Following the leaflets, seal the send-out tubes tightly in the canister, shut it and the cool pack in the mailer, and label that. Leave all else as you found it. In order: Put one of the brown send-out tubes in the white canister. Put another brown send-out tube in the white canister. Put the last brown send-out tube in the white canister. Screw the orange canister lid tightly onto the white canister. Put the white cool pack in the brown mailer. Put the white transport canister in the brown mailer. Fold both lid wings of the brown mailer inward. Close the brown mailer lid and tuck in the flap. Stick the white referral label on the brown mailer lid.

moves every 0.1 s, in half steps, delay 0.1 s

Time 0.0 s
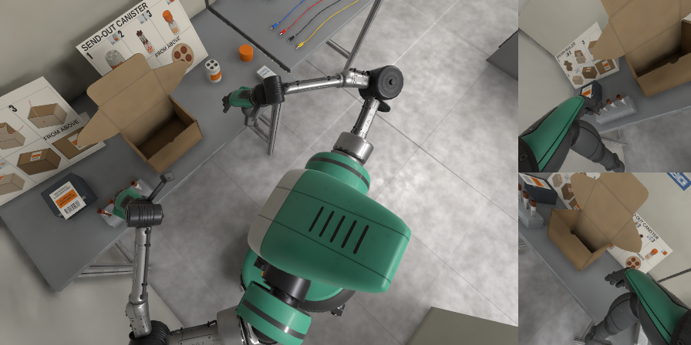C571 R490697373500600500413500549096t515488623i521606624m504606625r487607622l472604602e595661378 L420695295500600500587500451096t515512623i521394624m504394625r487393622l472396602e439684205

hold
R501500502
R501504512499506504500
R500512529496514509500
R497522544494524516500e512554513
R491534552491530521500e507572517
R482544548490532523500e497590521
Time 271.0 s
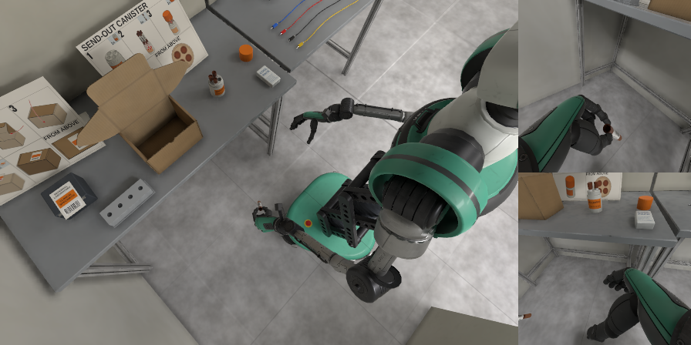C571 R553752385465581452437518576085t515497624i521596626m504597626r488597622l472597606e667696370 L509785310493571570593480531003t514466624i521441625m507455563r490457556l478458551e581686245

R485412467499504513500e512500482 L509488504531526516500e548534593
R487418460503508520500e521500471 L505478511537530523500t508477491i499523490
R491430459504510522500e525498477 L501470518540534526500
R493446467503508518500e518498483 L499466521541534528500
R495470481501504510500 L500456525537536529500t504478491i503521491
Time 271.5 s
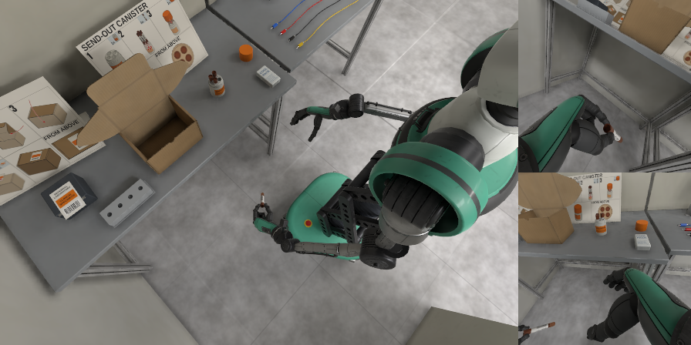C571 R550730376453576456440509579085t515497624i521596626m504597626r488597622l472597606e672696366 L511779313505546589600492498004t520467624i516441625m507455563r490457556l478458551e586695265

R498488494 L502446529533538530500t500479492i503519492
L503430532526542528500t498480493
R500500500500500500500 L504416538519546526500t498479493
L507400542508552523500
L509386547498554517500
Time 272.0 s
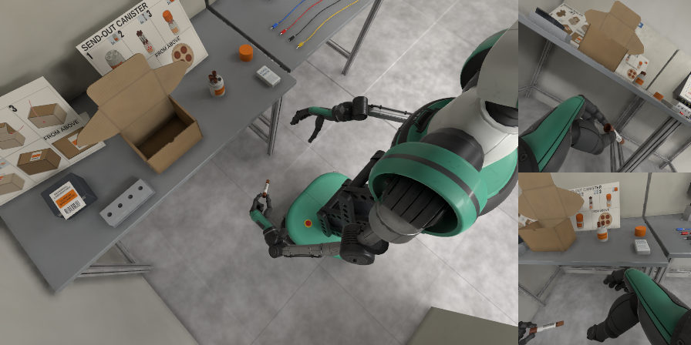C571 R549727375450575457441507580085t515497624i521596626m504597626r488597622l472597606e672696365 L512762321528529591592520465004t521467624i516441625m507455563r490457556l478458551e576694264

L512376551486554510500t498480493i503518493
L514370552477552506500t498481493
L517368554471550508500t498482493i503517493
L519366555469546508500t498482494
L525366555470542512500
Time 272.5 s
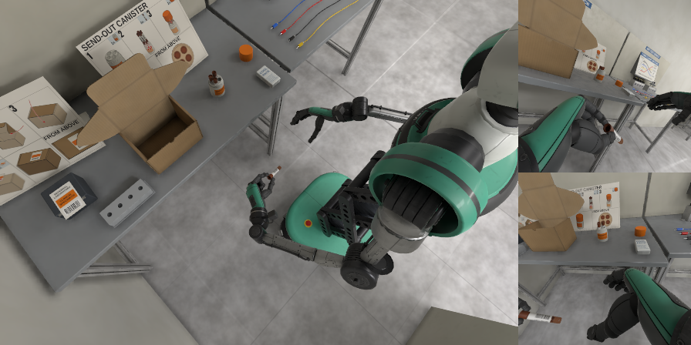C571 R549727374450575457441507580085t515497624i521596626m504597626r488597622l472597606e672696365 L517732333561546564565518426004t519467624i516440625m507455563r490457556l478458551e571687247

L528366557471538516500t499480493i503519493
L530366556473534524500t500479492i503520492
L530366558475530532500
L534372557476524540500
L535378555477520544500
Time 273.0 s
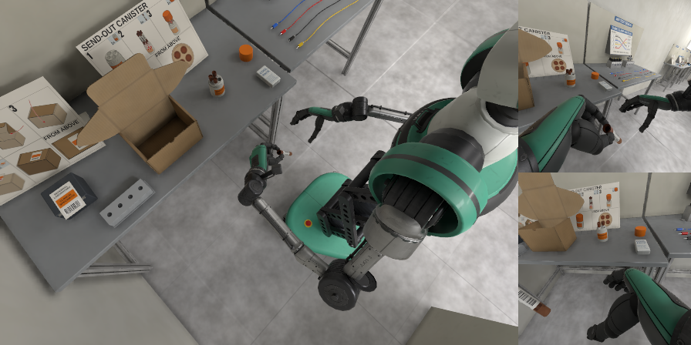C571 R549727375450575457441507580085t515497624i521596626m504597626r488597622l472597606e672696365 L524700345563571531537506407004t517467624i515440625m507455563r490457556l478458551e549675241

L536390548477514546500
L532406543478510543500e410452543
L523432531481506536500t501481493e430466546
L516454521486504526500e451478542
L510470514490502517500
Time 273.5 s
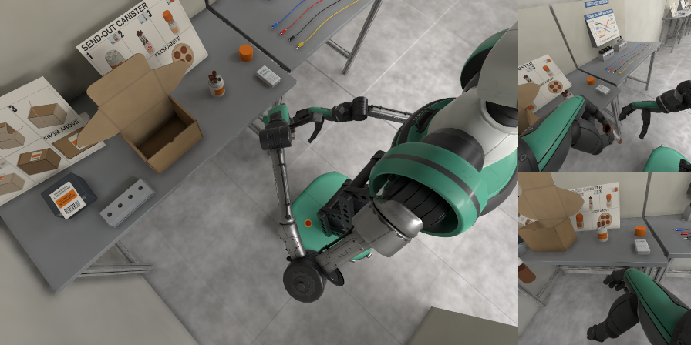C571 R549727375450575457441507580085t515497624i521596626m504597626r488597622l472597606e672696365 L530678355535593509527499404004t517467624i515440625m507455563r490457556l478458551e529665250

L507478511492502510500
L503488505
L502496501501500502500
hold
hold
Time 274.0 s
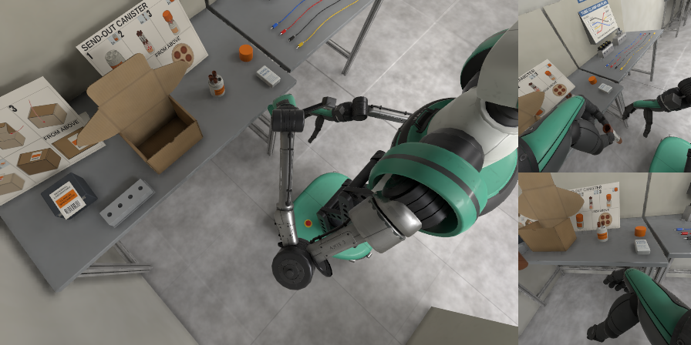C571 R549727375450575457441507580085t515497624i521596626m504597626r488597622l472597606e672696365 L531675356529596505526497404004t517467624i515440625m507455563r490457556l478458551e526664253

Lt500480493i504520492
hold
hold
L500500500498500501500 B503500500
B509500500
